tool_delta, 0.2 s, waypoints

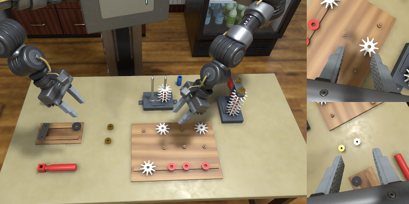R -240 673 486, 49 87 -11, -22 0 -98, 47. L 104 752 511, -47 87 -16, -34 -1 94, 43. Base. Camera 1672, 1 80 60, 100 -2 0

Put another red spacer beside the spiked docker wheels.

R500500500500500500500 L493446524507500490500 B500500500
